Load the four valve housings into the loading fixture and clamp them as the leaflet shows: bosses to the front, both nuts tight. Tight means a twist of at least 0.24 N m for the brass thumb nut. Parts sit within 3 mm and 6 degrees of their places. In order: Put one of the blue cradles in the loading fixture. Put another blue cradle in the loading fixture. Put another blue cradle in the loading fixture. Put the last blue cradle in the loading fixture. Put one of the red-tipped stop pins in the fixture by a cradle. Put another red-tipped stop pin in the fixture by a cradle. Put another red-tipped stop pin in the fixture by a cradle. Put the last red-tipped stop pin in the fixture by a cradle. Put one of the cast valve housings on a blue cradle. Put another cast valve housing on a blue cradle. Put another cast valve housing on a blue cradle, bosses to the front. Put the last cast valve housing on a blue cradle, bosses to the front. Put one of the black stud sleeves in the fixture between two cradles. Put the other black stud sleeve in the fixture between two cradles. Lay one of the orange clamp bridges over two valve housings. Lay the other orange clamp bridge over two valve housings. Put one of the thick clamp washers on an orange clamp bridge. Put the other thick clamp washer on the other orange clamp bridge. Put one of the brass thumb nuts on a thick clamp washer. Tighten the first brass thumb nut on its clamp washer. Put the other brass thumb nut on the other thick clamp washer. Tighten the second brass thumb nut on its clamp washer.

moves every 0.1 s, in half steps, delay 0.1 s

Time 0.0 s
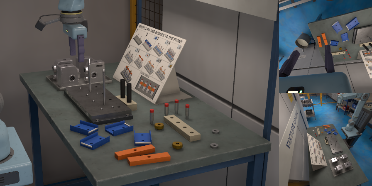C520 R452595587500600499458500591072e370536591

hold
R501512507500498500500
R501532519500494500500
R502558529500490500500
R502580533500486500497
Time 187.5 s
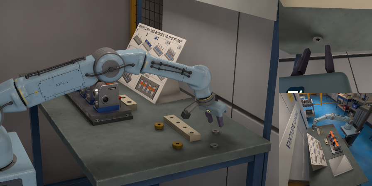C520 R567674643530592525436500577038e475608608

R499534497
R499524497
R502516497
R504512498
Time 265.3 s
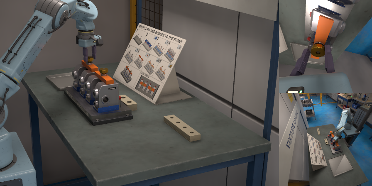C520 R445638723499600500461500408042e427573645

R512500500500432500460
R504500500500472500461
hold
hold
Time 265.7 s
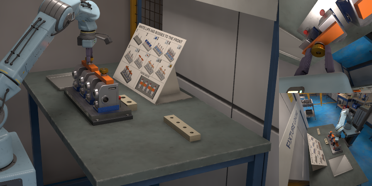C520 R446638723499600500491500400033e428574645

R497500501500530500500
R491500504500570500500
R489500507500594500500
R490500510500600500500
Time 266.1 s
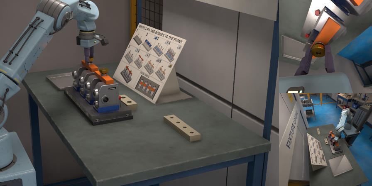C520 R444638724499600500442499419033e426573646

R491500511500602500500
R494500515500606500500
R497500517500610500500
R499500518500608500500
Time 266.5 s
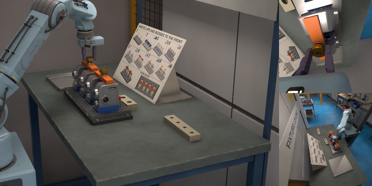C520 R442638726499600500404499474033e421573649

R503500518500610500500
R506500517500610500500
R511500518500612500500
R513500517500614500500
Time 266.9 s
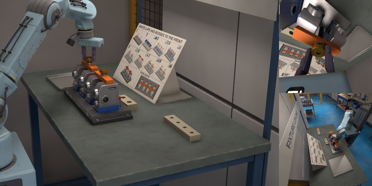C520 R443638730500600500416500554033e416575653

R515500513500614500500
R517500510502612501500
R519500507500612500500e498514511
R520500505500614500500
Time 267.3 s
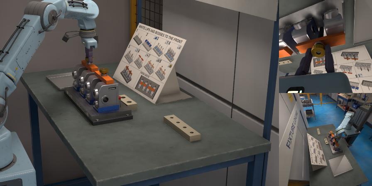C520 R446638732499600500495500600033e414578657

R521500500500614500500
R518500497500614500500
R517500494500612500500
R515500490500610500500
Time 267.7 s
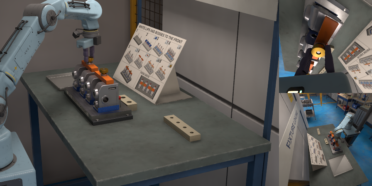C520 R449638731500600500571500571033e412579658

R511498488500610500500
R510498487499610502500
R505498487499608502500
R502498485499608502500
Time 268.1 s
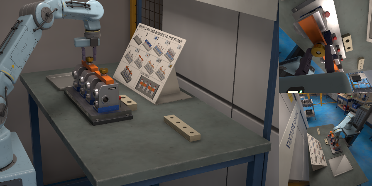C520 R450639728500600500600500498033e408578659

R499498486500610500500
R495498488500610500500
R496498491499586502500
R498498496500544500500
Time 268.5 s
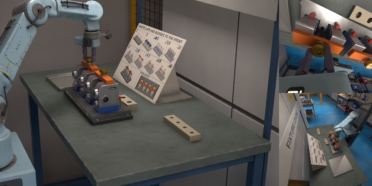C520 R450639725499600499575500434033e403577659

R500498500502514501500
hold
hold
R503498499500498500510
R505496499500492500508
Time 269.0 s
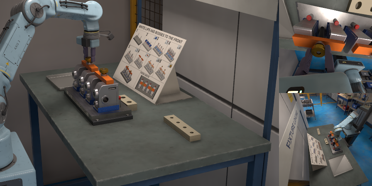C520 R450639725499600500574500432033e402577660

R510498503502454501500
R510500510502414501500
R506500517501396498500
R501500519501392498500
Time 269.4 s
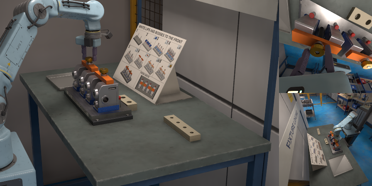C520 R451638727500600500598500479041e407577659

R499502518500392500500
R497502517500392500500
R493500517500394500500
R488498514501394498500
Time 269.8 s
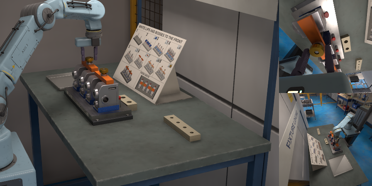C520 R451638731499600500582500557041e412580659

R487500511501392498500
R483500509500388500500
R483500506498386499500
R483502502499386497500
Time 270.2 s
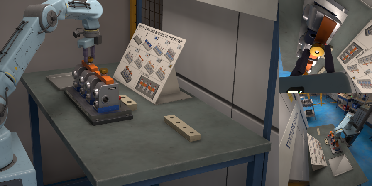C520 R447638733499600500514500599041e414580658

R480500498501386498500
R482500494500388500500
R484500491500386500500
R485500487500386500500
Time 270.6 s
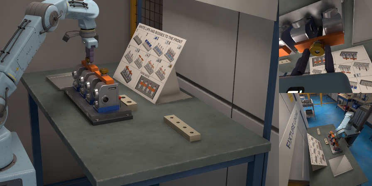C520 R444638732499600500434499576041e416577655

R489498482501388498500
R492500482501388498500
R497502482500390500500
R501500482500394500500
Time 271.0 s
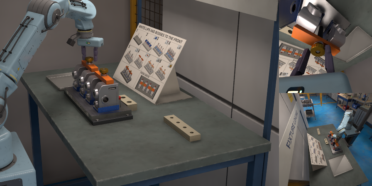C520 R442638728499600501401499511041e419573650

R503500483500394500500
R507500483501392498500
R511500485501394498500
R514500487500396500500
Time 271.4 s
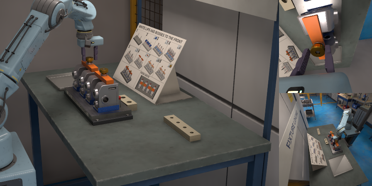C520 R443638724500600501429500430041e424572646

R514500492500398500500
R515502497500400500460
R512500500500432500500
R504500500500470500500
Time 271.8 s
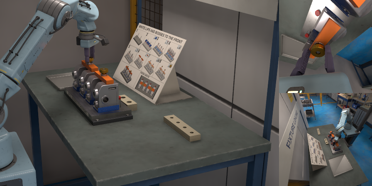C520 R446638723499600500485500401034e428573645

R501500498500494500500
hold
R496500500500530500500
R489502503500572500500
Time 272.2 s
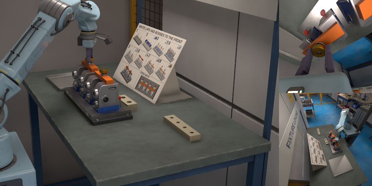C520 R446638724499600500483500401032e428573645

R487502506500596500500e486498508
R488502509500602500500
R490502513500604500500
R492502514499606502500
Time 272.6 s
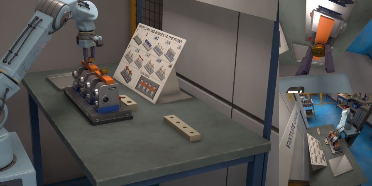C520 R443638725500600500422500438032e424573646

R494500518499610502500
R499500518499610502500
R501500519500608500500
R505500519502608501500
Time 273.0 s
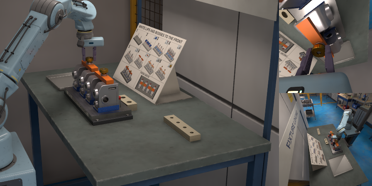C520 R442638727499600500400499504032e419574650

R508500518502614501500
R513500517502612501500
R514500515502614501500
R518500513502614501500
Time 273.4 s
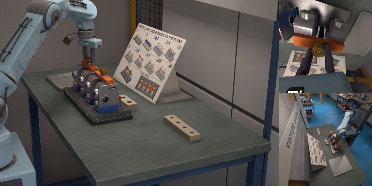C520 R444639731500600500445500583032e415577655

R520500509502614501500
R520500505500616500500
R521500500500614500500
R520500498500614500500
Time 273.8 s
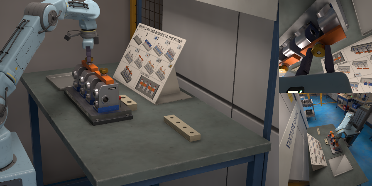C520 R447639732500600500515500599032e413579658

R517500494500612500500
R517500491500610500500
R513500489500608500500
R511500485499610502500
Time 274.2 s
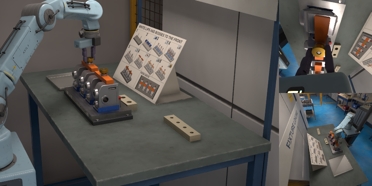C520 R450639730500600500588500547032e410579659

R508500486499610502500
R505500484499612502500
R500500484499612502500
R497500485499612502500
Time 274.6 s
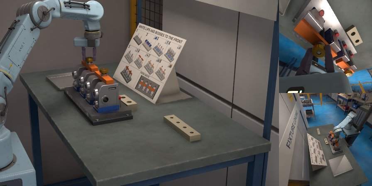C520 R450639727500600500597500477032e405578659

R497500489500588500500
R499498495502542501500
hold
hold
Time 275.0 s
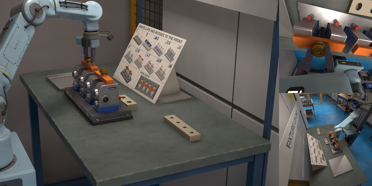C520 R449639725500600500574500432032e401577660

R504498498500500500510
R506498497500492500500
R510498503502454501500
R509500512502414501500
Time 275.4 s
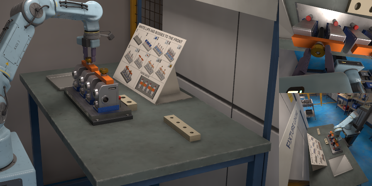C520 R451639725499600500582500443042e403577659

R506500517500394500500
R502500520501390498500
R499500518501390498500
R495500516500392500500
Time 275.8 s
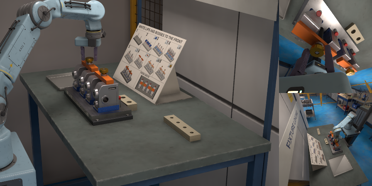C520 R451639729500600500598500520042e409579659

R493500517500394500500
R489500515500392500500
R486500513501392498500
R483500509501388498500
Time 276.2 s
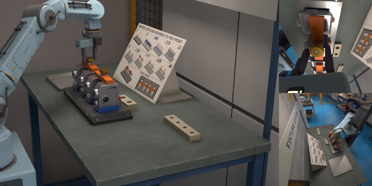C520 R449639732499600501553500585042e413580659

R483500506498388499500
R481500501498388499500
R480500498501388498500
R481498493501388498500
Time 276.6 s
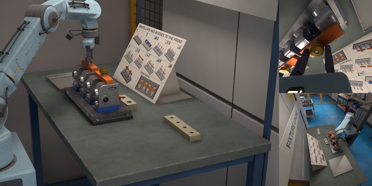C520 R445639732500600500472500596042e414579657

R485500489500388500500
R486502488500386500500
R488500484500388500500
R492500482500388500500
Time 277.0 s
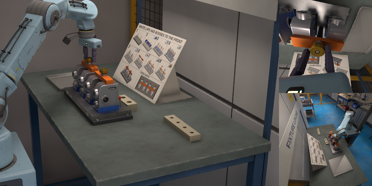C520 R442638730499600500409499542042e417575653

R497500482501390498500
R501500482501392498500e527488474
R504500481500390500500
R510502483500392500500
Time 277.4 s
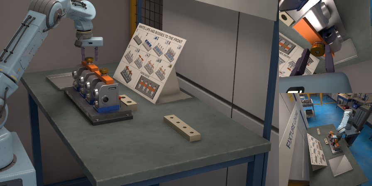C520 R442638726499600501404500472042e422573648

R508500486500394500500
R510498490501398498500
R516502493500400500500
R516502496500400500460
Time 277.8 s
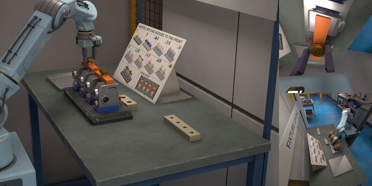C520 R445638723499600500460500408042e427573645

R512500500500430500460
R504498500500470500460
hold
R500498500
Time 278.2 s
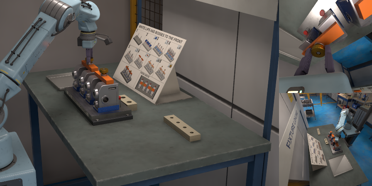C520 R446639723499600500491500400033e429574644

hold
hold
R496500500500530500500
R491500504500570500500
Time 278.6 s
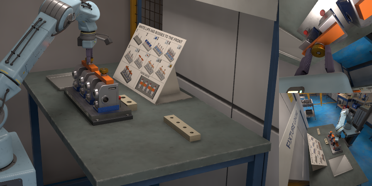C520 R446639724499600500483500402033e428574645

R489500507500594500500
R490500510500600500500
R490500513500604500500
R494500515500608500500
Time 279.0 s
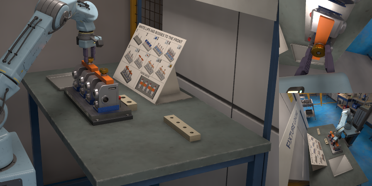C520 R443639725499600500421500438033e424573647

R496500519500608500500
R499500518500610500500
R503500518500606500500
R508500518500610500500
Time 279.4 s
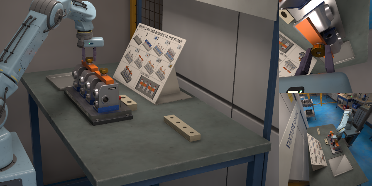C520 R442639727500600500400500504033e418574651

R511500518500614500500
R513500517502612501500
R517500514502612501500
R519500511500614500500
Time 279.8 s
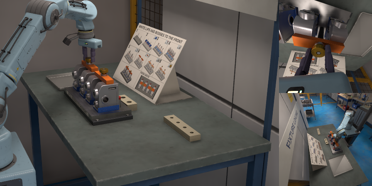C520 R444639731499600500445500583033e415577655

R521500508500614500500
R521500503500612500500
R521500500500614500500
R521500496500614500500
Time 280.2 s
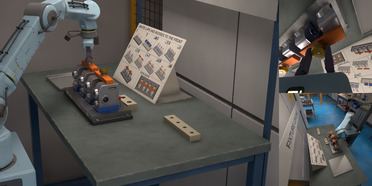C520 R447639732499600500516500599033e413579658

R518500492500612500500
R515500490500608500500e495498501
R514500487500610500500
R511500485499610502500
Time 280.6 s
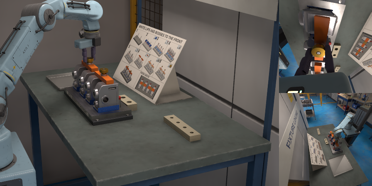C520 R450639730500600501589500545033e410579658

R506500485499608502500
R502498485499610502500
R499500486499612502500
R496500486499612502500
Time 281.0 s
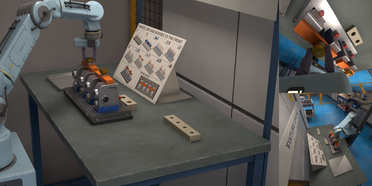C520 R450639727499600500594501467032e405577659

R497500489499588502500
R499498495500546500500
hold
hold
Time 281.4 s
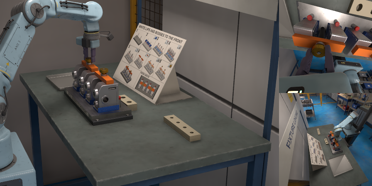C520 R450639725500600500575501434032e402577659

R502498501500504500510
R502498501500504500508
hold
R498502499
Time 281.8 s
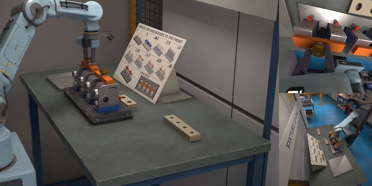C520 R450639725500600500574501433040e402577659

hold
hold
hold
R501478498
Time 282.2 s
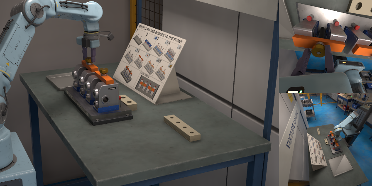C520 R450639725499600500574500432040e402577659

R502454497
R499436495
R490432494500498500532
R469434486
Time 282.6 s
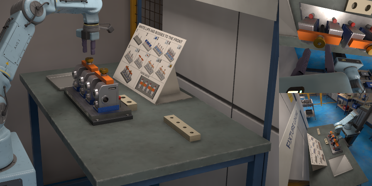C520 R448625724500600500574500433042e402574657

R450438478
R446448478
R457460482
R470476487499502502500
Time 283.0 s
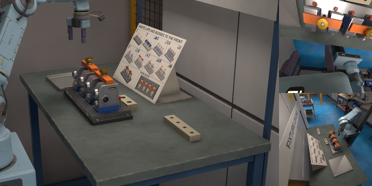C520 R439616720500600500574500433072e395565651

R478488490
R489496496
hold
hold
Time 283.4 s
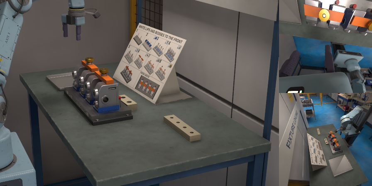C520 R436614719499600500574501432072e393563649

hold
hold
hold
hold
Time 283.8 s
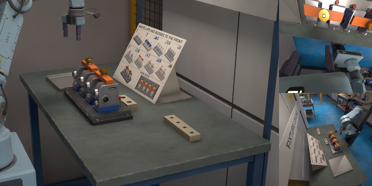C520 R436614719499600500574501432072e393564649

hold
hold
hold
hold
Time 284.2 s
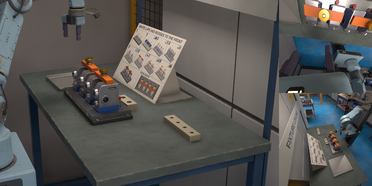C520 R436614719499600500574501432072e393564649

done
